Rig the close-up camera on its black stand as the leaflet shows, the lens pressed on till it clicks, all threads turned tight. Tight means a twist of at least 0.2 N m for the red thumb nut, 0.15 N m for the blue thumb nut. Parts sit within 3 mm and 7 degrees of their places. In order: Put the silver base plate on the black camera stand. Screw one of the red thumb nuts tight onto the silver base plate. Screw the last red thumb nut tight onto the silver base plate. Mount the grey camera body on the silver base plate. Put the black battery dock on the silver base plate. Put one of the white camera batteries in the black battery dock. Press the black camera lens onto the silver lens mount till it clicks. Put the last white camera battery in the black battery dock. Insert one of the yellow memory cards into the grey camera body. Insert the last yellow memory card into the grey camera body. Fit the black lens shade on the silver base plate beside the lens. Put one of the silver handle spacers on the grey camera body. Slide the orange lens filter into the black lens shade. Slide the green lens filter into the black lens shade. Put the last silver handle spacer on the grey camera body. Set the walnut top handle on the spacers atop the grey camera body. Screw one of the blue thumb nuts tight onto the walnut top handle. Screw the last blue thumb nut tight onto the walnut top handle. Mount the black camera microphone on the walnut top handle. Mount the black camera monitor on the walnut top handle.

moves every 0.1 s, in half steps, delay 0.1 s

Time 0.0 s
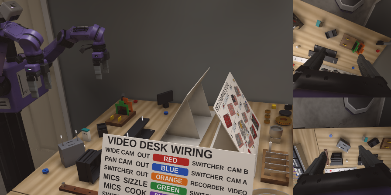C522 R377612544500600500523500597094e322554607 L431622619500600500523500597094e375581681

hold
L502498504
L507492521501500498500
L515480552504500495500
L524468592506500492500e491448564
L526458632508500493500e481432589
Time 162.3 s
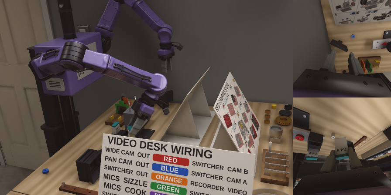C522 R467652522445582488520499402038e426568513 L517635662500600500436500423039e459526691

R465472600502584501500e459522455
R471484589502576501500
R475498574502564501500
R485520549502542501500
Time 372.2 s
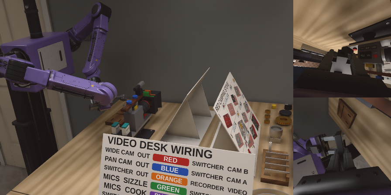C522 R431643576474554580516584448016e369581523 L427653589522567429595500530050e432546673

L506466558
R500484497 L522474570e512484585
R503462490 L539488574e520498594
R505428486498502499500 L547500567e522510588
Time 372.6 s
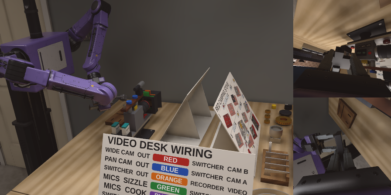C522 R431642575474554580516584448016e368580522 L429648598522567429595500530050e433543685

R506394489 L545504556e516510574
R511380493494516498500 L532502540e509508553
R522384492485536496500 Le505504529
R534410489475558496500 L505500509
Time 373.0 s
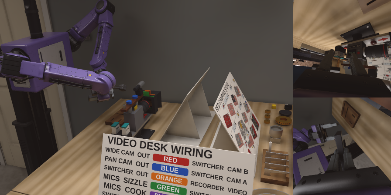C522 R433626574478556580515583446016e363571521 L436648607522567429595500530050e435544695

R544442486471572498500
R546468483469578501500
R548482481466582504500
R547488478465582509500
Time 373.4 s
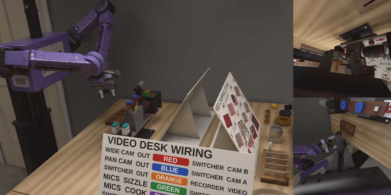C522 R440616571509570571490572431016e352564518 L436648607522567429595500530050e435545695

R544490479466582511500
R541490476468582515500e495422539
R538490477470582519500e510412556
R537488475473582522500e523408571
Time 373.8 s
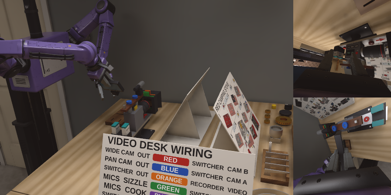C522 R447615567532583546452556432016e350552524 L436648607522567429595500530050e435545695

R534488476475582526500
R534488476479582530500
R531488476483582532500
R529488479486582535500
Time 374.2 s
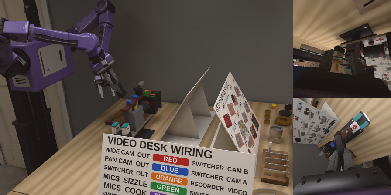C522 R453613563533592519418538457016e357539537 L436648607522567429595500530050e435544695

R528488481489582534500
R525488484493582535500
R524488486499582534500
R523492487503576532500
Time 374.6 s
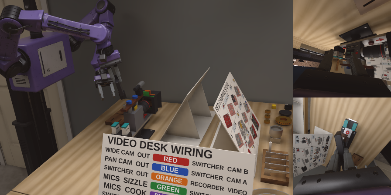C522 R457611560518598501402518499016e368536551 L436648607522567429595500530050e435544695

R520502490505568529500
R515518494506550522500e553530536
R510534497e535524520
R503536500502512504500e518516506
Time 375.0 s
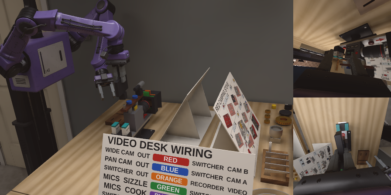C522 R460611558503600500406503533016e376540557 L436648607522567429595500530050e435544695

R500524500
hold
hold
hold
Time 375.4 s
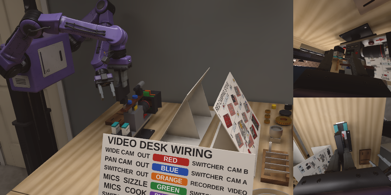C522 R461616558501600500408500538016e378542557 L436648607522567429595500530050e435544696

hold
R500504500
R500510500
R500516500
R500518500
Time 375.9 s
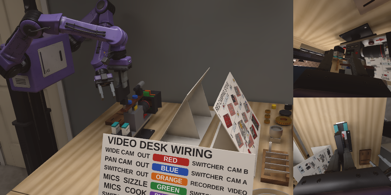C522 R461618558501600500408501538016e379542557 L436648607522567429595500530050e435545696

R500516500
R499512502
hold
hold
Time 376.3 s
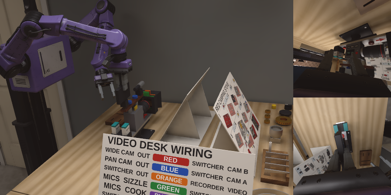C522 R461620558501600500408501538016e379543557 L436648607522567429595500530050e435545696

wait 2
R500506500
R500512500
R500518500
R499518502
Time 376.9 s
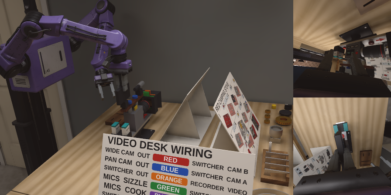C522 R461622558501600500408501538016e380544557 L436648607522567429595500530050e435545696

hold
R499506502
hold
hold
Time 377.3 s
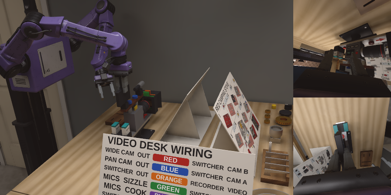C522 R461623558501600500408501538016e380544556 L436648607522567429595500530050e435545695

R500506500500500503516
hold
hold
hold
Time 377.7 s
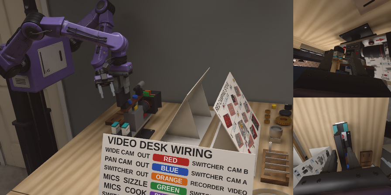C522 R461624558500600500408500538032e380544557 L436648607522567429595500530050e435545696

R499496502
R499480502
R497460500
R489438494
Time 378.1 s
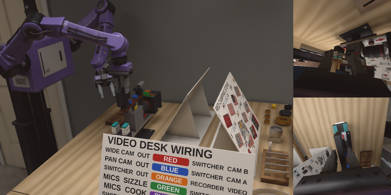C522 R461622558500600500408500538032e380544557 L436648607522567429595500530050e435545696

R474430485
R442446467
R411474448500500500509
R387500437
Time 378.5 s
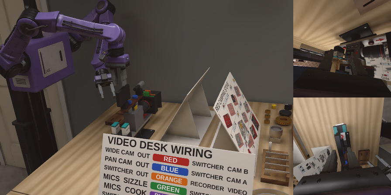C522 R457613556500600500408500538032e375539556 L436648607522567429595500530050e435545696

R377510430e395458449
R376512431
R376512431
R378512433
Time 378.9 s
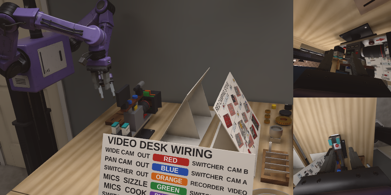C522 R435613544501600500408501538041e353531545 L436648607522567429595500530050e435545695

R378516433
R379526431
R385540436e404504473
R403562445
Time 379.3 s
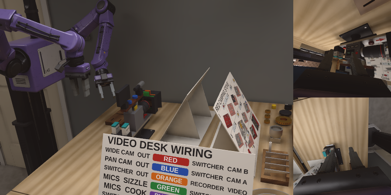C522 R415616533501600500408501538041e335531539 L436648607522567429595500530050e435545696

R425582457499500502500
R452592473
R474586485
R489558494
